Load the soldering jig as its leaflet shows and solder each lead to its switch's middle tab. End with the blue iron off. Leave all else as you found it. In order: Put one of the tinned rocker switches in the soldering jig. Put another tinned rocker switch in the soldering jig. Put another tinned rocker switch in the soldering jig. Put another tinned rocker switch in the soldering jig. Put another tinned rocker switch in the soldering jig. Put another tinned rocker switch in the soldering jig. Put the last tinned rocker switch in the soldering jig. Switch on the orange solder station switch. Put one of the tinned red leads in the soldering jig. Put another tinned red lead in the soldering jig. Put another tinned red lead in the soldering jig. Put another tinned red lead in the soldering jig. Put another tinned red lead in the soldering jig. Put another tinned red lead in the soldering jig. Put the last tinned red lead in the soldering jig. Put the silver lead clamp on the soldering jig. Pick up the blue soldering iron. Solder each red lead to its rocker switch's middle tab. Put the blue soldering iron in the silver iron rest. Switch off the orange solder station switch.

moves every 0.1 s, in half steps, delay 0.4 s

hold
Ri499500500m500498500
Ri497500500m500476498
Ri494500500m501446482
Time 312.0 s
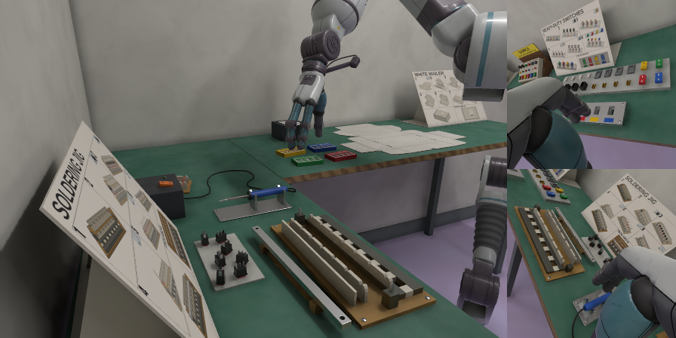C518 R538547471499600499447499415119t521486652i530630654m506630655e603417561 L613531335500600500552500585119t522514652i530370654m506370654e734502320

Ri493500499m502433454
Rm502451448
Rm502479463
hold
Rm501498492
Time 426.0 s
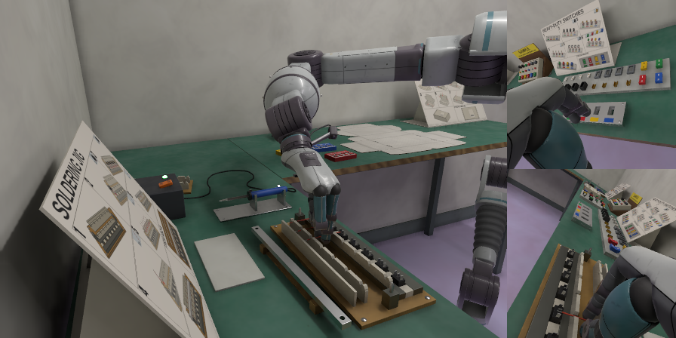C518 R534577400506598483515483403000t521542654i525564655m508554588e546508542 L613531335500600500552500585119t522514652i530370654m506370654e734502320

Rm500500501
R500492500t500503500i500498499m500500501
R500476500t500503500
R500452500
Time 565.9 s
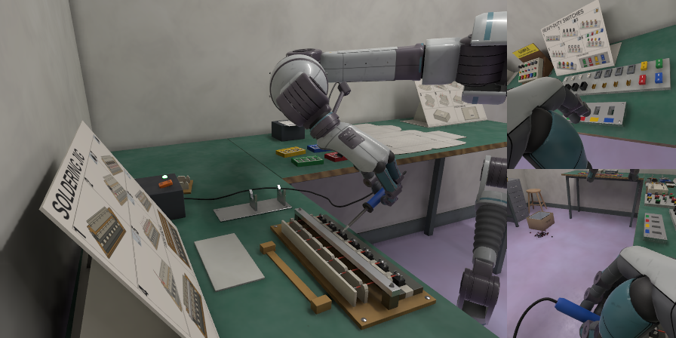C518 R568563416545587522541502409011t521541652i533572655m509574654e544507537 L613531335500600500552500585119t522514652i530370654m506370654e733502320

hold
hold
R500500500
R502500498
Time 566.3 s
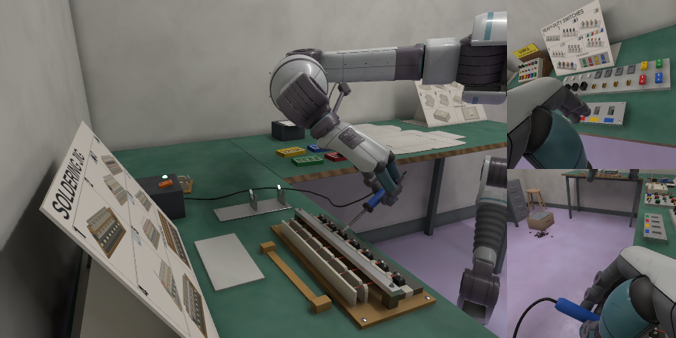C518 R568563416545587522540502408011t521541652i533572655m509574654e544507537 L613531335500600500552500585119t522514652i530370654m506370654e733502320

R503498495
R503498495
R503498495
R503498495
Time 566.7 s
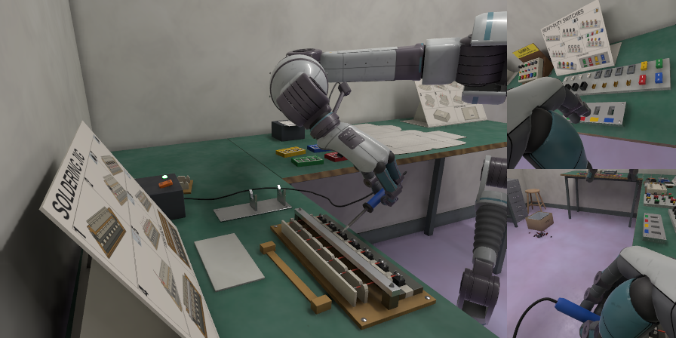C518 R568563416545587522540502408011t521541652i533572655m509574654e544507537 L613531335500600500552500585119t522514652i530370654m506370654e733502320

R506490499
R507484505
R506482511
R503484516
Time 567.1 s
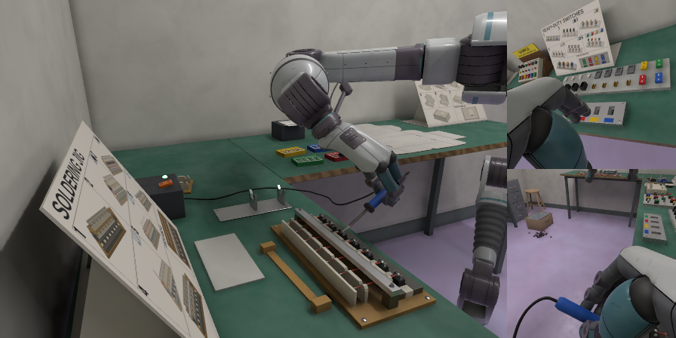C518 R568563415545587522540502408011t522541652i533572655m509574654e544507537 L613531335500600500552500585119t522514652i530370654m506370654e733502320

R498490521
R492494522
R490498522
R490498522
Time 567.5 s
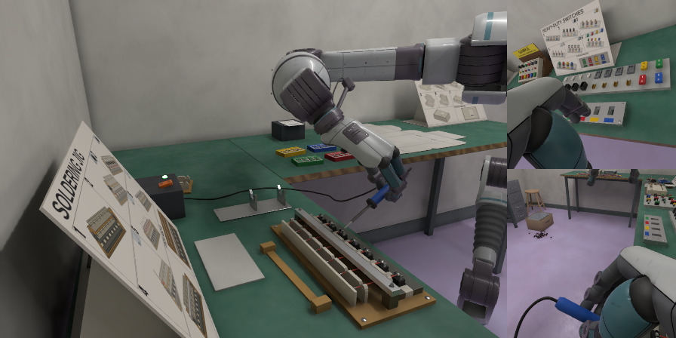C518 R570560416545587522540502408011t522541652i533572655m509574654e544506538 L613531335500600500552500585119t522514652i530370654m506370654e733502320

R491498524
R493500524
R492500522
R490500522
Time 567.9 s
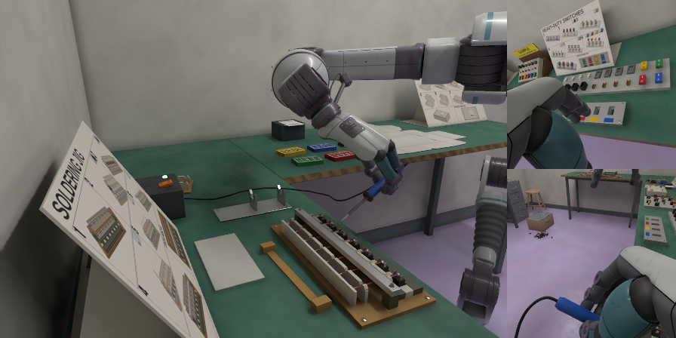C518 R569559420545587521540502408011t522541652i533572655m509574654e546505542 L613531335500600500552500585119t522514652i530370654m506370654e733502320

R490500522
R492500522
R493500524
R493498524
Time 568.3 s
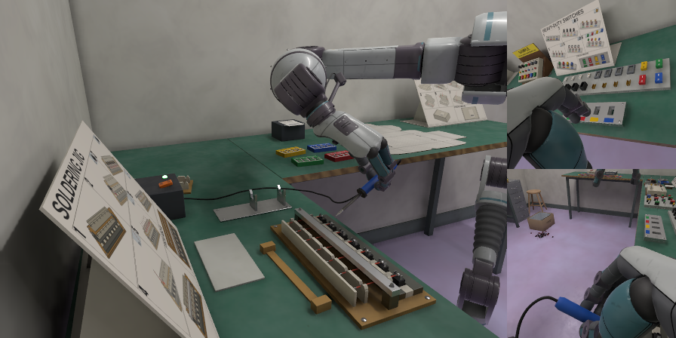C518 R567558426545587521540502408011t522541652i533572655m509574654e548504547 L613531335500600500552500585119t522514652i530370654m506370654e733502320

R492498522
R492500518
hold
R498500502
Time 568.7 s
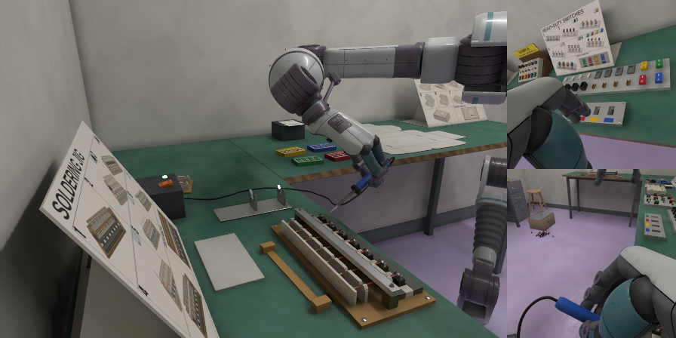C518 R565559430545587521540502408011t522541652i533572655m509574654e550503550 L613531335500600500552500585119t522514652i530370654m506370654e733502320

hold
hold
R496484501500500502500
R487470505499500504500
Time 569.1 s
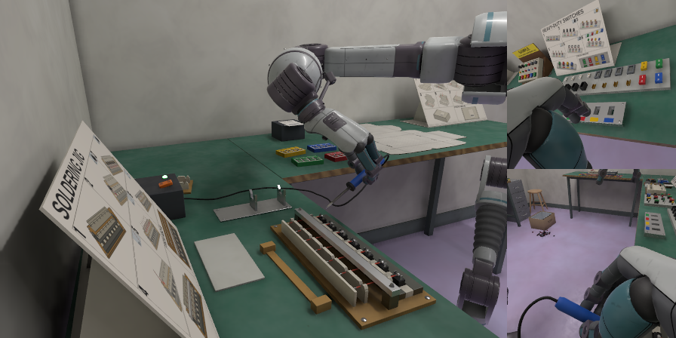C518 R564558434545587521540502408011t522541652i533572655m509574654e551502553 L613530335500600500552500585119t522514652i530370654m506370654e733502320

R460474515494502511500
R432490525492504518500
R411506531490506522500
R403516535491504524500
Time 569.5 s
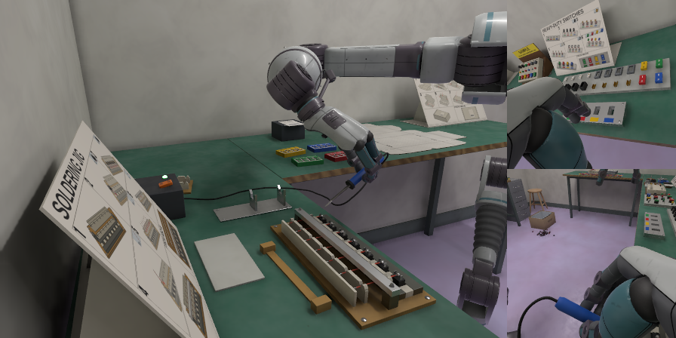C518 R563556434544587522540502408011t522541652i533572655m509574654e551502553 L613531335500600500552500585119t522514652i530370654m506370654e733502320

R401518535489504525500
R403518533489504527500e516500529
R403520535489506527500
R403520535489506527500
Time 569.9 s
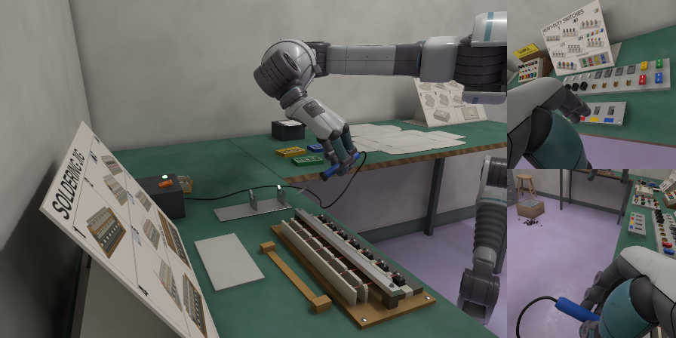C518 R547555439533593515537502407011t522541652i533572655m509574654e554500558 L613530335500600500552500585119t522514652i530370654m506370654e733502320

R407522534489506527500
R416524528491504524500
R443534518494502518500
R468544511
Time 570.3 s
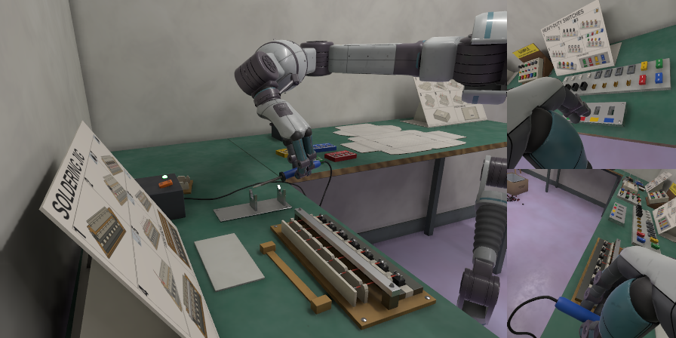C518 R526560447515599506533501405011t522541652i533572655m509574654e558500564 L613530335500600500552500585119t522514652i530370654m506370654e733502320

R487548505499500504500
R496544501
R502532500
R502520500
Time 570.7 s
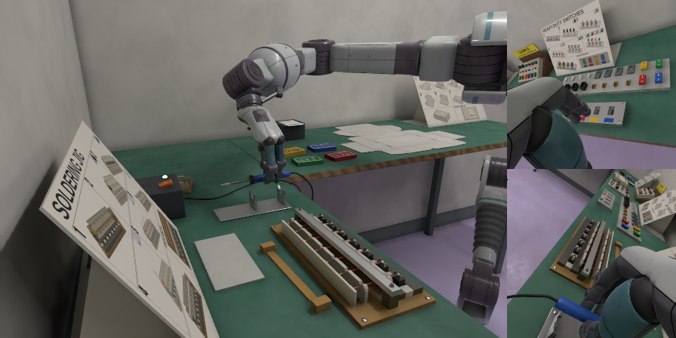C518 R510566452501600500530500405011t522541652i533572655m509574654e560499567 L613530335500600500552500585119t522514652i530370654m506370654e733502320

R502510500
hold
R500500500
hold
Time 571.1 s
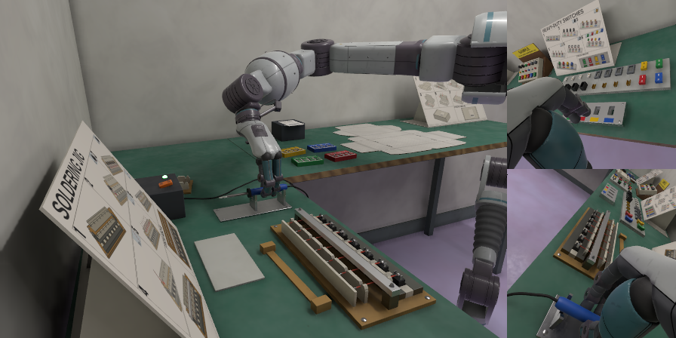C518 R509575452500600500530500405011t522541652i533572655m509574654e560499566 L613531335500600500552500585119t522514652i530370654m506370654e733502320

Rt504523492i498487495m499490496
Rt501508498i500495499m500496499
Rt500499500i500501500m500501500
hold
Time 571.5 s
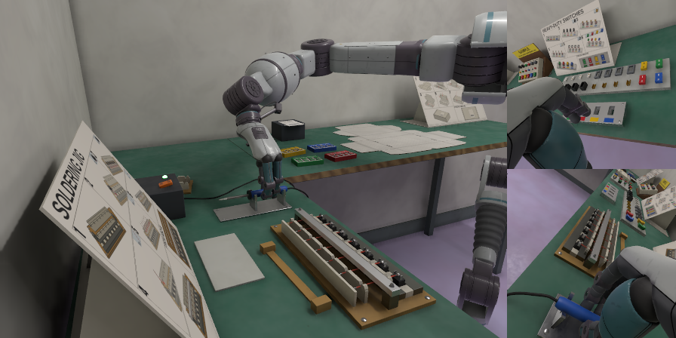C518 R509575452500600500530500405011t522541652i533572655m509574654e559499566 L613531335500600500552500585119t522514652i530370654m506370654e733502320

hold
Rt500500499i500501500m500501500
Rt500498500i500503500m500503500
Rt500494500i500509500m500507500
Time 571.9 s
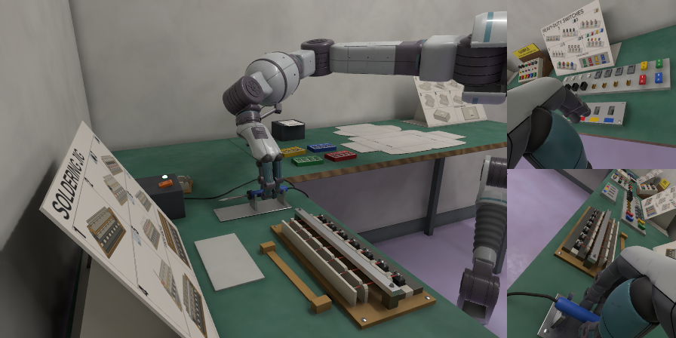C518 R509575452500600500530500405015t522539653i534574655m509575654e559499566 L613531335500600500552500585119t522514652i530370654m506370654e733502320

Rt500490500i500512499m500510500
Rt500493500i500508499m500507500
hold
hold
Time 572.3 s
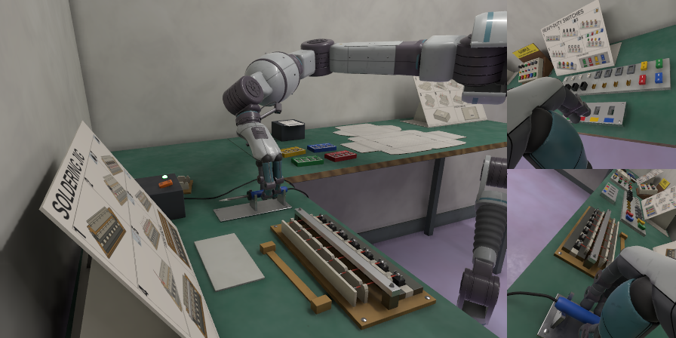C518 R509575452500600500530500405019t521538653i534576655m509578654e559499566 L613531335500600500552500585119t522514652i530370654m506370654e733502320

R500498500t500500501
R500484500
R500466500
R500444500e506502509
R496432501500504500500e506506509
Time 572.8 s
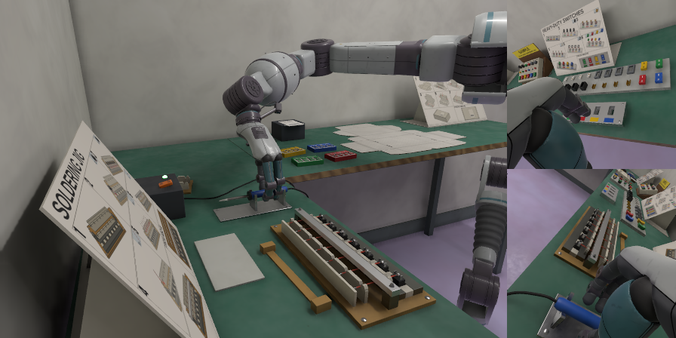C518 R509575452500600500530500405035t521530653i534586654m509586654e559499566 L613531335500600500552500585119t522514652i530370654m506370654e733502320

R471436500498520500500e506500507
R447450499496534501500
R426468497495548503500
R416480498493556504500
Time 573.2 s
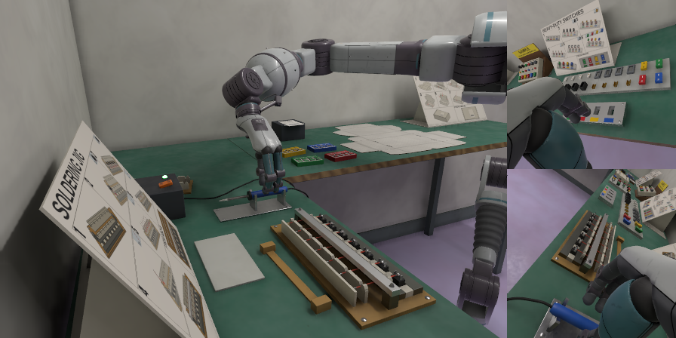C518 R509567452500600500530500405035t521530653i534586654m509586654e561499567 L613531335500600500552500585119t522514652i530370654m506370654e733502320

R410488499493560504500
R409490497493560506500
R409490497493560508500
R409490497493560508500
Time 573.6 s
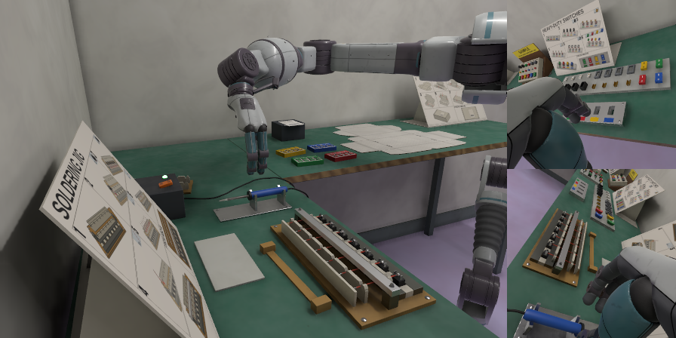C518 R499557452499600498508498400035t521530654i534586654m509586654e561498568 L613531335500600500552500585119t522514652i530370654m506370654e733502320

R409488497491560506500
R409490497493560506500
R409490495493560508500
R411490494493560508500
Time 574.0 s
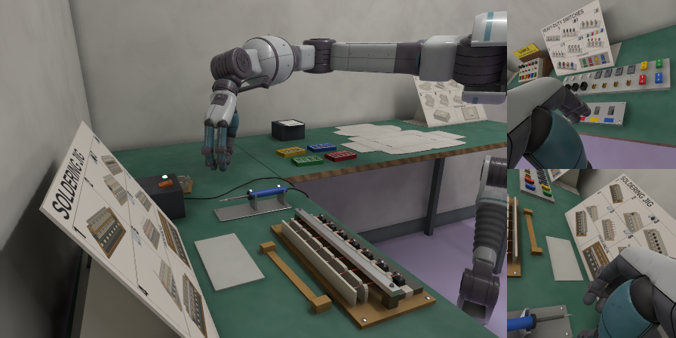C518 R477554452494600494459493409035t521530654i534586654m509586654e560497566 L613530335500600500552500585119t522514652i530370654m506370654e733502320

R417490495493554508500
R428492497495548505500
R448496497497536505500
R467498497499524504500
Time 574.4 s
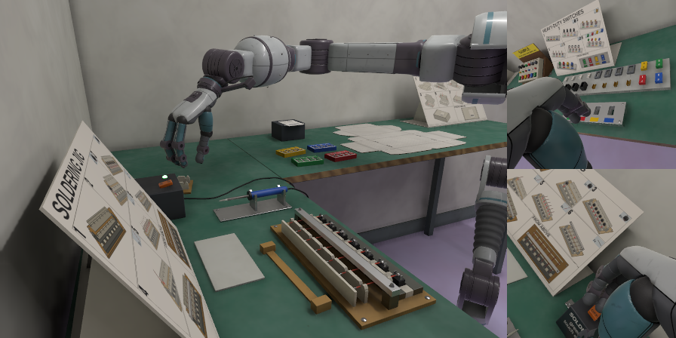C518 R460552452490599493428488432035t521530654i534586654m509586654e556498562 L613530335500600500552500585119t522514652i530370654m506370654e733502320

R484498499
hold
hold
hold
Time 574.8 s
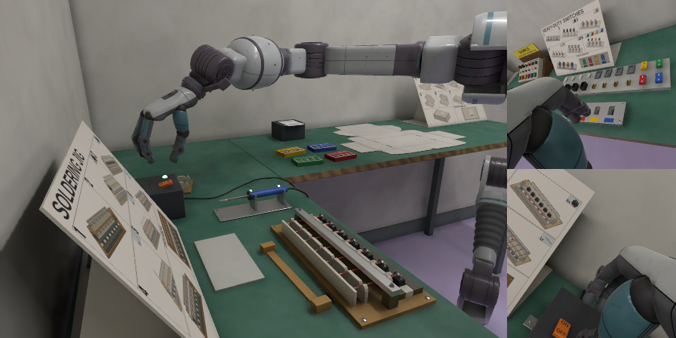C518 R445550451486599493409484461035t521530654i534586654m509586654e551501553 L613531335500600500552500585119t522514652i530370654m506370654e733502320

hold
R505514487
R511526475
R511534473
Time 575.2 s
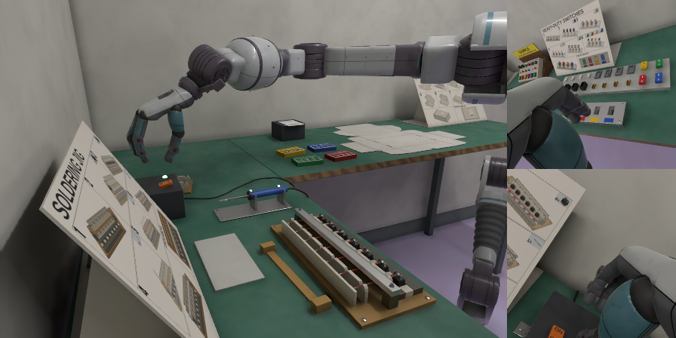C518 R443550451484599494408483465035t521530654i534586654m509586654e550502552 L613530335500600500552500585119t522514652i530370654m506370654e733502320

R508534478
R507534484
R505530493
R502526500
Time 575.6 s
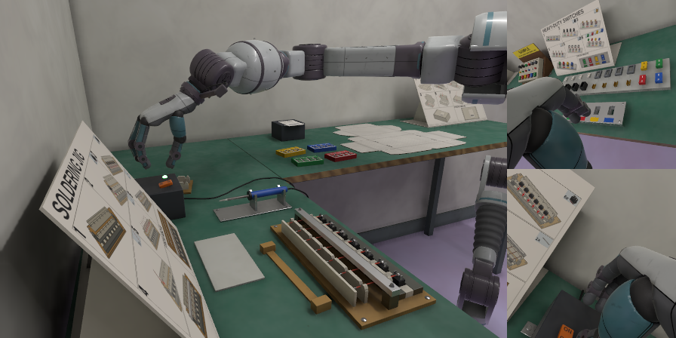C518 R444555447484598494408483465035t521530654i534586654m509586654e550502550 L613531335500600500552500585119t522514652i530370654m506370654e733502320

R500522500
R498520500
R496516499
R496494499
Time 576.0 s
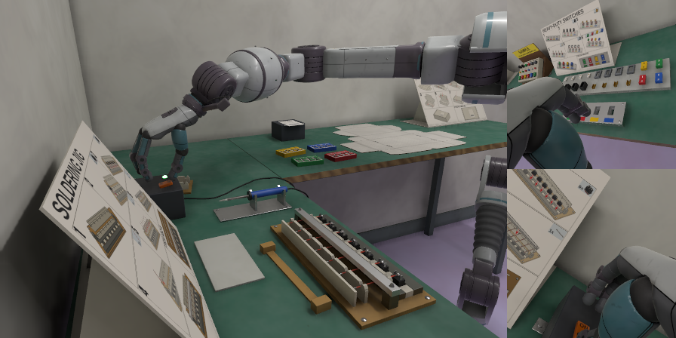C518 R445560445484598494408483465035t521530653i534586654m509586654e549503549 L613531335500600500552500585119t522514652i530370654m506370654e733502320

R498480500
R495464507
R495454515
R496458517
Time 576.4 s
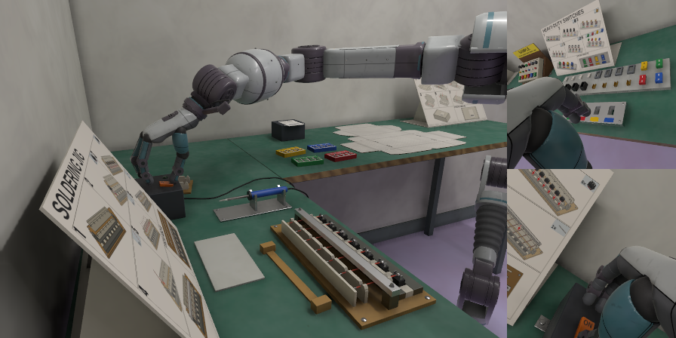C518 R445562445484599494408483465036t521529653i534586654m509586654e549504549 L614530335500600500552500585119t522514652i530370654m506370654e733502320

R495470515
R496486509
hold
R498500500
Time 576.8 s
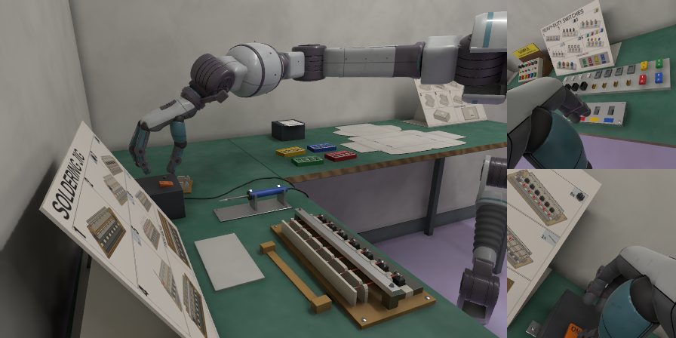C518 R444554447484598494408483465035t521530654i534586654m509586654e549503550 L613530335500600500552500585119t522514652i530370654m506370654e733502320

hold
R500496500t500498500i500502501m500502500
R504486501t500495500i500505501m500505500
R513474501t500492500i500508500m500508500
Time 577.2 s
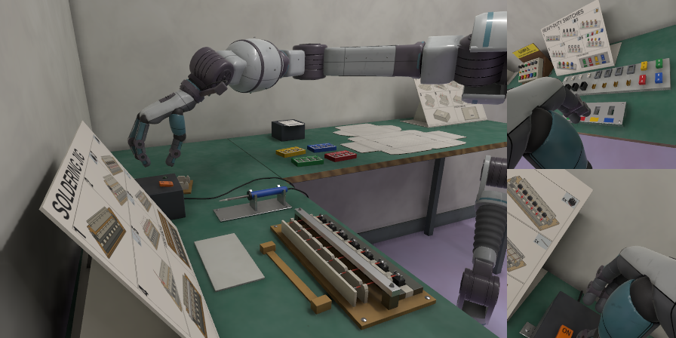C518 R444552449484598494408483465035t521530654i534586654m509586654e550502551 L613531335500600500552500585119t522514652i530370654m506370654e733502320

R538468506t500490500i500510500m500510500
R564468511t500489500i500511500m500511500
R581470515t500488500i500511500m500511500
R590472518t500488500i500511500m500511500
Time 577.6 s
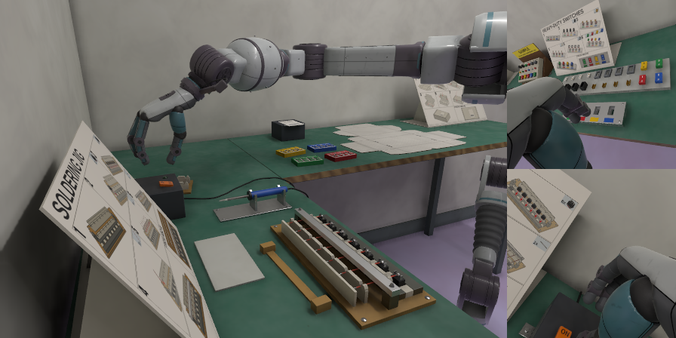C518 R444550449484598494408483465042t521527654i534589655m509589654e550502551 L613531335500600500552500585119t522514652i530370654m506370654e733502320

R594476517t501489500i500511500m500511500
R593478515
R593478515e537482547
R592478517e536488543
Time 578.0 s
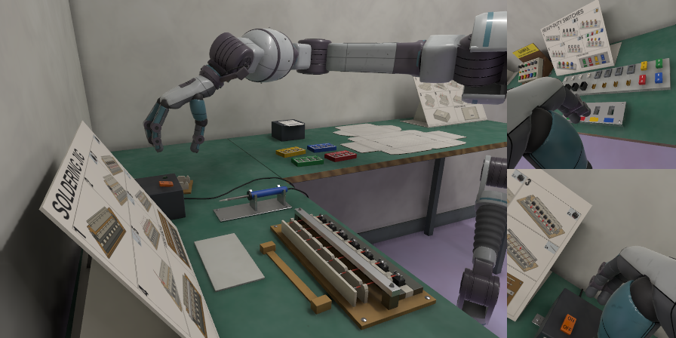C518 R458543451483598494408482465068t521514654i534602655m509603654e555498559 L613530335500600500552500585119t522514652i530370654m506370654e733502320

R587480516
R579482514
R557486510
R536492507
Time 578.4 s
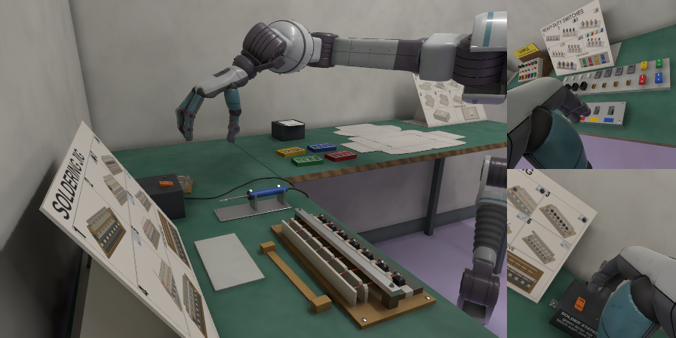C518 R478538455483598494408481465086t522505654i534611655m509612654e563493570 L613531335500600500552500585119t522514652i530370654m506370654e733502320

R517498503
hold
hold
hold
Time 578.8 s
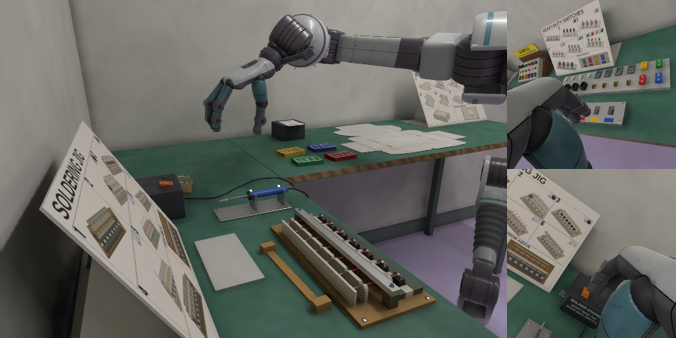C518 R493534457483598494408482465087t522505654i534612655m509612654e570490577 L613530335500600500552500585119t522514652i530370654m506370654e733502320

hold
hold
hold
R500500500
